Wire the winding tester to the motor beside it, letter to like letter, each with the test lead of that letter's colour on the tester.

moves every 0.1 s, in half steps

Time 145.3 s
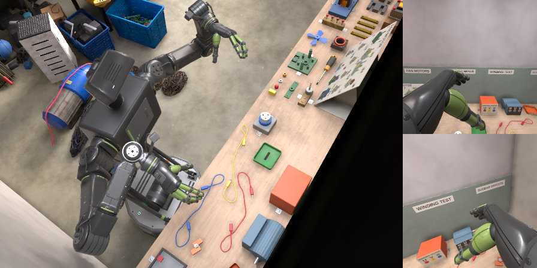C561 R463769349576563514531484406096t515488623i521606624m504606625r487607622l472604602e384764302 L494753464510564424413543524096t515512623i521394624m504394625r487393622l472396602e467805531

B509556458
B508552462
B507546466
B506539471
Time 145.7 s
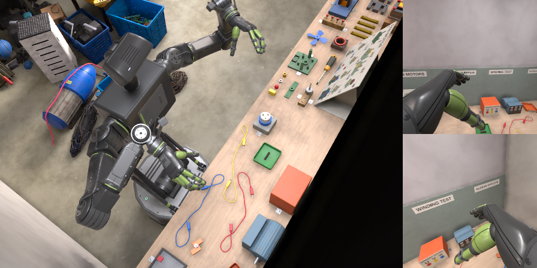C561 R466769360577563505520483403096t515488623i521606624m504606625r487607622l472604602e382764321 L511753470501564423417543534096t515512623i521394624m504394625r487393622l472396602e491805540

B504530478
B502519486
B501508494
hold
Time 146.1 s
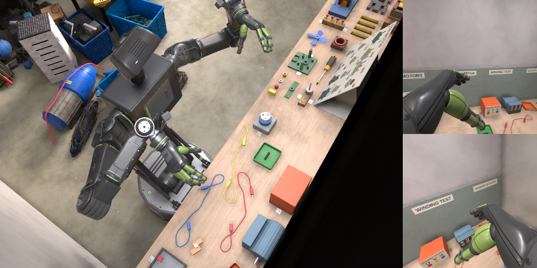C561 R467769363578563502515484403096t515488623i521606624m504606625r487607622l472604602e380765329 L517753471498564423418543538096t515512623i521394624m504394625r487393622l472396602e501804542

hold
hold
hold
hold
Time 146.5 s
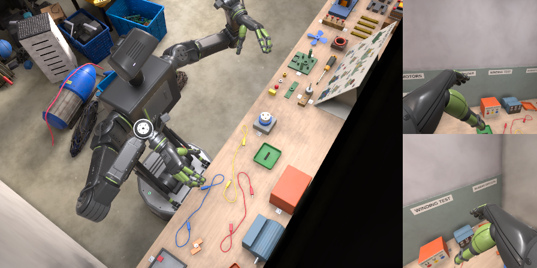C561 R467769362578563502515484403096t515488623i521606624m504606625r487607622l472604602e381764329 L516753470498564423418543538096t515512623i521394624m504394625r487393622l472396602e501805542

hold
hold
hold
hold
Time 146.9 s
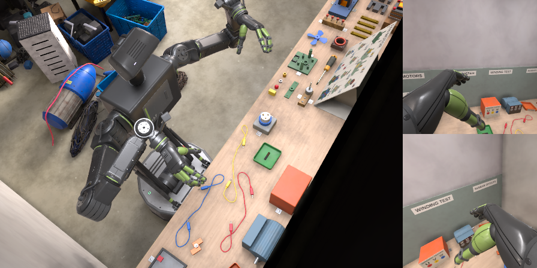C561 R467769363578563502515484403096t515488623i521606624m504606625r487607622l472604602e381764329 L517753471498564423418543538096t515512623i521394624m504394625r487393622l472396602e501805542

Li499500500m500505500r500501500
Li497500500m500529496r500518501l500505503
Li496500500m501553477r501547490l503533506
Li496500500m502551460r502561461l507560489
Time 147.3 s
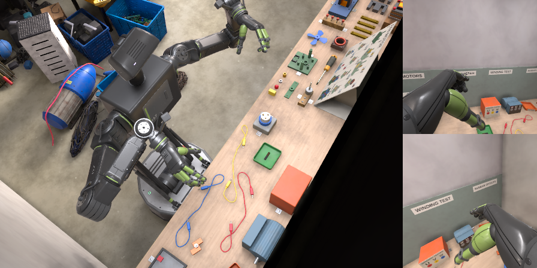C561 R467769363578563502515484403096t515488623i521606624m504606625r487607622l472604602e381764329 L517753471498564423418543538080t515512623i518395624m505439610r488431616l474420609e501805542

Li497500500m502528457r502542450l507555459
Lm501509473r501515460l502526455
Lm500501490r501502482l501504472
Lm500501497l500500493
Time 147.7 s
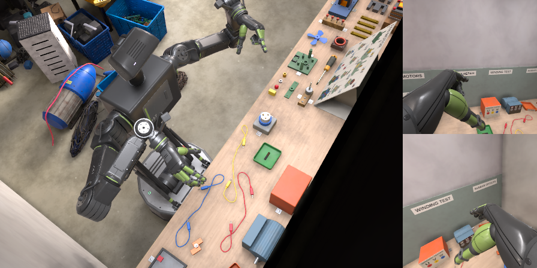C561 R467769363578563502515484403096t515488623i521606624m504606625r487607622l472604602e381764329 L517753471498564423418543538071t515512623i515396624m506456575r490460568l478461562e501805542

Lr500500498l501500498
Ri499500500m500495500r500499500 Ll501500498
Ri497500500m500471496r500482501l500495503 Ll500499498
Ri496500500m501447477r501452490l503467506
Ri495500500m502449460r502439461l507440489
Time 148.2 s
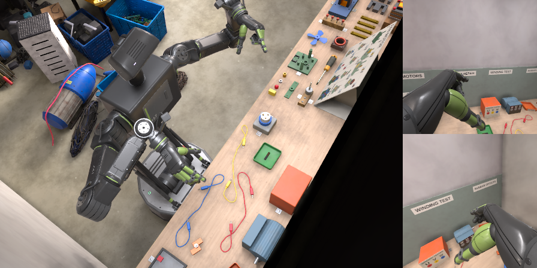C561 R467769363578563502515484403092t515488623i519606624m504585623r488593623l472600605e381764329 L517753471498564423418543538071t515512623i515396624m506457574r490460566l479461560e501805542

Rm502471457r502459450l507445459
Rm501491473r501485464l502474455
Rm500499490r501498482l501496472
Rm500500497l500501491
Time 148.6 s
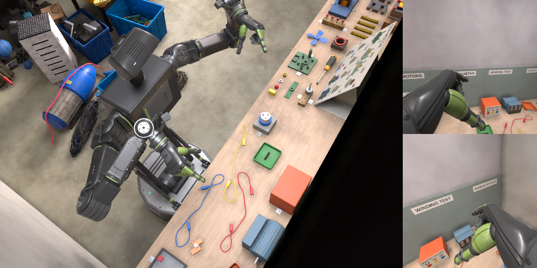C561 R467769363578563502515484403072t515488623i515605624m506544575r490540571l478539563e381764329 L517753471498564423418543538071t515512623i515396624m506457574r490460566l478461560e501805542

Rr500501496l501500496
Rr500500498l500500498
R504506507508496503500t500512502i500483502r500500499 L503500496499500503500t500489501i500512501
R515518521524488508500 L511504490498498505500t500488501
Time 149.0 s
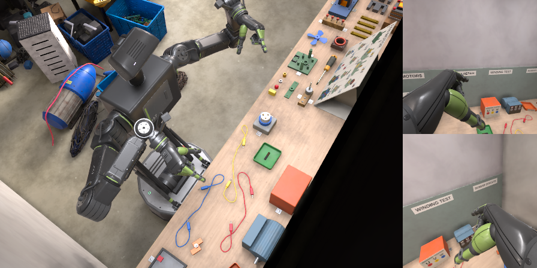C561 R467769363577563502516484403071t515488623i515604624m506544575r490540566l479539560e382764329 L517753471498564423418543538070t515512623i515396624m506457574r490460566l478461560e501805542

R527526540545480513500t500513500i500486500 L520512478498496510500t500486500i500513500
R535530560565472514500t500510500i500490500 L531518468498494514500t500488500i500511500
R536522574581468513500t500510500i500488500 L535522462498494519500t500486500i500512500
R531504578586470510500t500512500i500488500 L534524460500494518500t500486500i500512500
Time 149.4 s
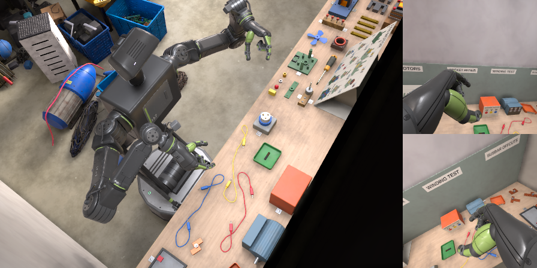C561 R475775377566559546534531411041t515507625i515581626m506544574r490540566l478539560e385770328 L523757464493563422413534535039t515491624i515417626m506457574r490460566l478461560e501806541

R526480577589474506500t500510500i500488500 L529526460499494516500t500488500i500512500
R522458570589480504500t500509500i500488500 L525526460499496516500t500490500i500512500
R522438556589484499500t500509500i500494500e517536498 L522528460501496515500t500492500i500507500
R523424540590488496500t500510500i500495500e516532501 L521530458501496515500t500492500i500506500
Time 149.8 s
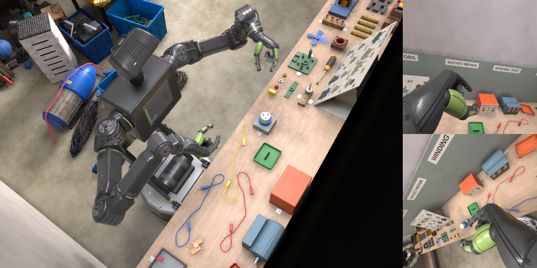C561 R480766393555517582543578455021t515519625i515567626m506544574r490540566l478539560e390777328 L529764456488562422408523532018t515477624i515431626m506457574r490460566l478461560e503806538

R523412519591492498500t500502499i500495499 L518534457501496515500t500498500i500506499r500500499l501500499
R524404499591496498500t501512497i502484496m500500498r500501498l501501498 L516534456503496514500t501487496i502518495m500500498r500500497l501500497
R527402477590500496500t500505499i500496499m500500499r500501500l501500500 L514534457503496514500t500496499i500505499m500499500r501500500l500500499
R527404457589504497500t501514497i502490497m500500498r500500498l500500499 L512534458503496514500t501488497i501509497m500500498r500500499l500500499
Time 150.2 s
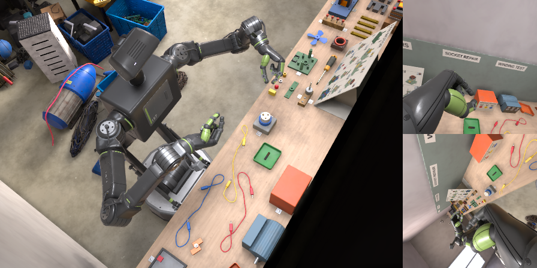C561 R486747395552468579544589507007t516529623i516557623m506544573r490540565l479539558e394785328 L533771447483562423406513530003t516468623i517444623m506457573r490460564l479461558e506808533

R529410438587508498500t499498501i499506502m500500501r500500501l500500501 L509536457504496512500t499504502i498490502m500500501r500500502l500500501
R529420425583510500500i498509502 L506538459505496511500
R530434413579510500500t499494502i498510502 L504538460505496511500t499507502r500500501
R529448402575512502500 L504538460505496513500i500497501
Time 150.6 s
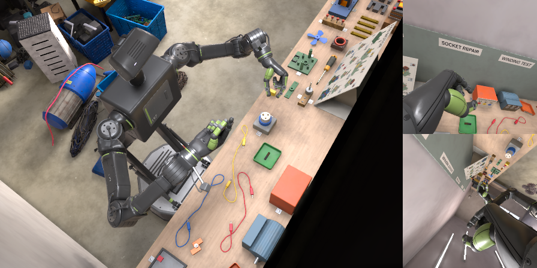C561 R494726377556425536547564560010t515529624i515564625m506544574r490540566l479539559e398792329 L536780437479562425404501528010t515471624i515435625m506457574r490460566l479461559e508810527

R528462396572512504500 L501540459506496512500
R527476394568514506500 L498542461507496510500
R526490392566514507500 L496542462507496510500
R522502390564514507500 L497542463507496510500
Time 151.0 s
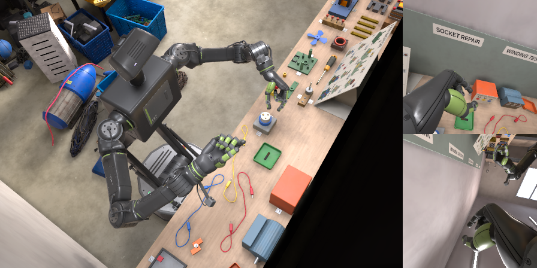C561 R501720352561421489552529580011t515528624i515565625m506544574r490541566l479539559e397793329 L536790428476564427404492525011t515472624i515435625m506457574r490460566l479461559e509813521

R522516390565514509500 L495542464506496508500
R521526392564514510500 L492544463506496508500
R520538398560514512500 L492544463508496507500
R517550401559514515500 L492544466508496507500
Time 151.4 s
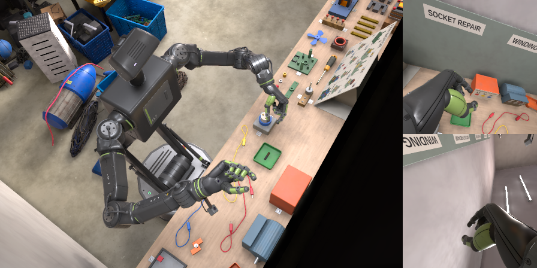C561 R506727327563441450559495580011t515528624i515565625m506544574r490541566l479539559e393789328 L535800420473566430404484522011t515472624i515435625m506457574r490460566l479461559e509816515

R514560405559514515500 L490544467508496507500
R513568410559512515500 L488546468508496507500
R512578422557512516500 L488546468510496506500
R508586428557512518500 L487546471510496506500
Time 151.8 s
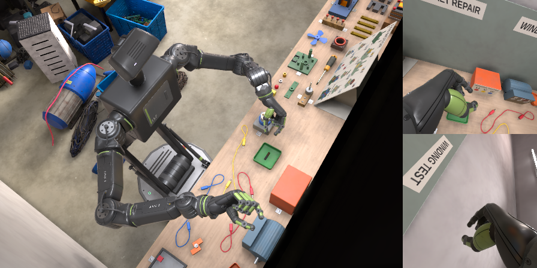C561 R509744306562476425568469566011t515528624i515565625m506544574r490541566l479539559e390782327 L533810413472569434404478518011t515472624i515435625m506457574r490460566l479461559e509819509

R507592438557510518500 L485544472509496504500
R504596446557508518500 L485546472511494503500
R500602457557508520500 L484546472511494503500
R499606467556508521500 L484546472510496502500
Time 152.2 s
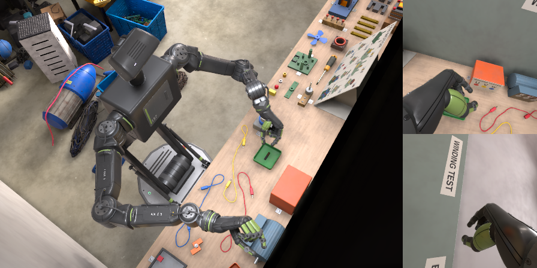C561 R510767293556518420578456544011t515528624i515565625m506544574r490541566l479539559e389777327 L530821406472573438404473512011t515472624i515435625m506457574r490460566l479461559e508822502

R495610478556506521500 L482546473512496501500
R492612488557504523500 L483546475511494499500
R490606498554504522500 L483544475511494499500
R488600508551502521500e518462509 L482542478510494497500
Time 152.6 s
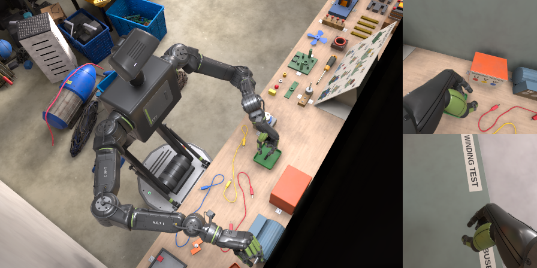C561 R509793289547558433587456523011t515528624i515565625m506544574r490541566l479539559e390772328 L526831400474578443404472506011t515472624i515435625m506457574r490460566l479461559e507825496

R488594515548500520500e522458511 L484538481510494497500
R486584521546502519500e521474510 L484536481509496495500
R484580526545502517500e513514500 L485534483509496495500
R482584534548500518500e508544494 L482536482508494494500
